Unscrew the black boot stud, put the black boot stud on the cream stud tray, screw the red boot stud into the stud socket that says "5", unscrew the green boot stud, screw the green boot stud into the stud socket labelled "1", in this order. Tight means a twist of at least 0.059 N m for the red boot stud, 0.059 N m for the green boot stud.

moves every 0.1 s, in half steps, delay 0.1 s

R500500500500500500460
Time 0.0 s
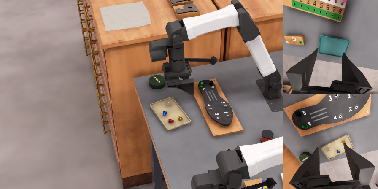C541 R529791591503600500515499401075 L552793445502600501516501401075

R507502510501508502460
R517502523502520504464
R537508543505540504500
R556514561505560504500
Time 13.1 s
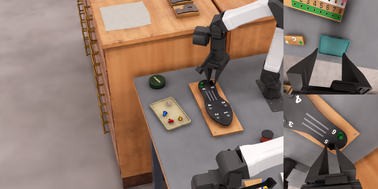C541 R554807615502600504416500554024 L552793445502600501516501401075

hold
hold
R504500498499476498500
R497500504499432498500
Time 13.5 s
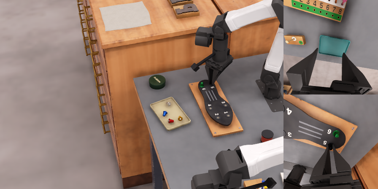C541 R553807615502600504425498566012 L552793445502600501516501401075

R496500505498392496500
R494500501497372495500
R495500498497366495500
R493500499498368496500
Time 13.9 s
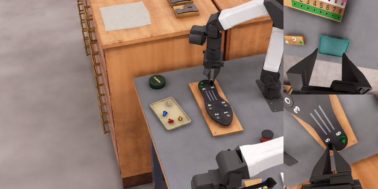C541 R553807616501600504400501492011 L552793445502600501516501401075

R495498498500370496500
R497498499499368494500
R497498499499366494500
R497498499499366494500
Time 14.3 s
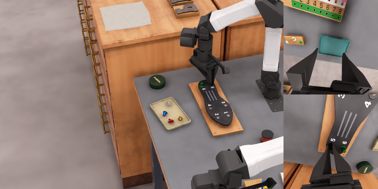C541 R553807616501600504442504419011 L552793445502600501516501401075

R499498498499370494500
R503498496499368494500
R504498498499368494500
R504498500500366496500
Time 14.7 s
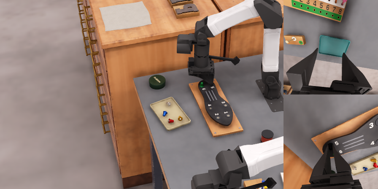C541 R553807616500600504513504401011 L552793445502600501516501401075

R504498500500368496500
R504498500502368495500
R505498502502368495500
R507498501501368493500
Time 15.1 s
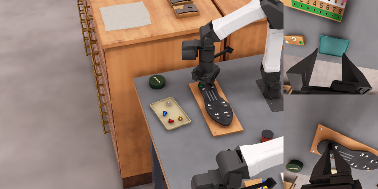C541 R552807615500600503589502455011 L552793445502600501516501401075

R508500502502370492500
R508500507503372494500
R509502509502396495500
R510502506503442496500
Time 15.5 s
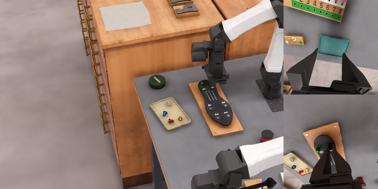C541 R552807616500600503596499526011 L552793445502600501516501401075

hold
hold
R510502506503500496513
hold
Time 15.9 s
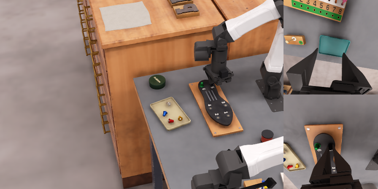C541 R552807615500600503591499541020 L552793445502600501516501401075

hold
hold
R506500506504506498500
R497498504503544501500
R490496499503590505500
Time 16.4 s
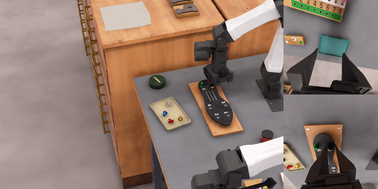C541 R553807616500600503592499538024 L552793445502600501516501401075

R487496500502620508500
R488496502502630508500
R493498504501632506500
R497500504502634504500
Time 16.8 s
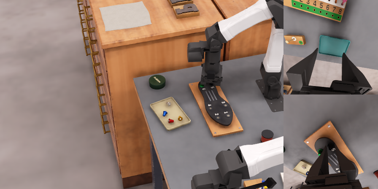C541 R552807616500600504593501463024 L552793445502600501516501401075

R499500503502632504500
R499500503502632504500
R499500503502632504500
R499500503502630504500
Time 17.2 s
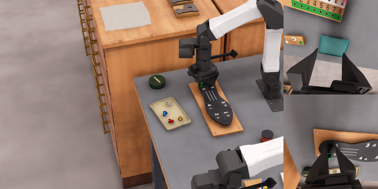C541 R553807616501600504531503405024 L552793445502600501516501401075

R503500501502630504500
R506500499502632504500
R504502500500632504500
R506502499500632504500
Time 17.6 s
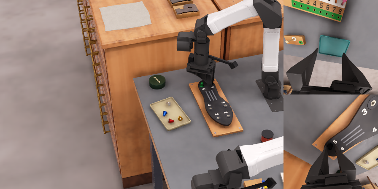C541 R553807616501600504458504409024 L552793445502600501516501401075

R504500500501632506500
R502500499503632505500
R504500498503634505500
R506500499502634504500
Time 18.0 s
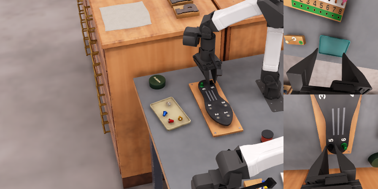C541 R553807615502600504402502483024 L552793445502600501516501401075

R505500497502630504500
R504500495502620504475
R505500497501582502500
hold
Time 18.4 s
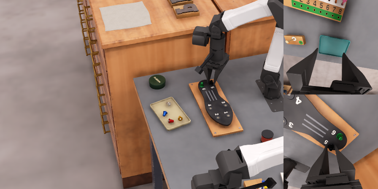C541 R553807615502600504420499561012 L552793445502600501516501401075

hold
R506500499500494500500
R502500504500456500500
R498498508499410498500
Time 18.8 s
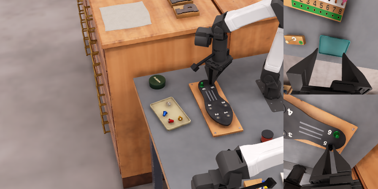C541 R553807615502600504425499566012 L552793445502600501516501401075

R497500506498380496500
R496500502500370496500
R496500502500368496500
R495500503500368496500
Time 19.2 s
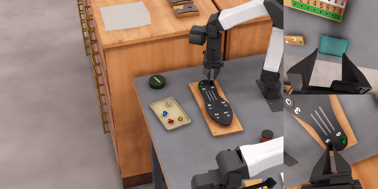C541 R553808615501600504400501503012 L552793445502600501516501401075

R496500505500370496500
R497500504500370496500
R496500502499368494500
R496500502501368493500
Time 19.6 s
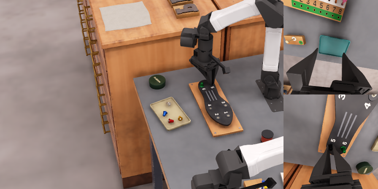C541 R553807616501600503441503419012 L552793445502600501516501401075

R499498503502368495500
R501498502500368496500
R501498502500370496500
R501498502501368497500
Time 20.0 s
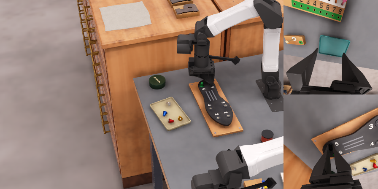C541 R553807616501600503523503403012 L552793445502600501516501401075

R500498500501368497500
R502496499503368496500
R504496500502366495500
R506498499502366495500
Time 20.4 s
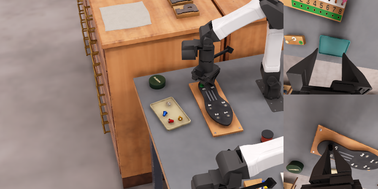C541 R553807616500600503583501445012 L552793445502600501516501401075

R506498503501368493500
R507498505502380495500
R509498504502420495500
R509498504501464497500
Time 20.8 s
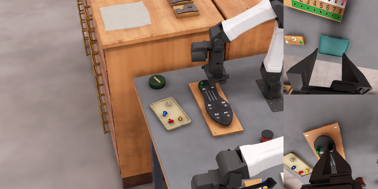C541 R552807616500600503594499534012 L552793445502600501516501401075

R509498504
hold
R509498504504500498513
hold
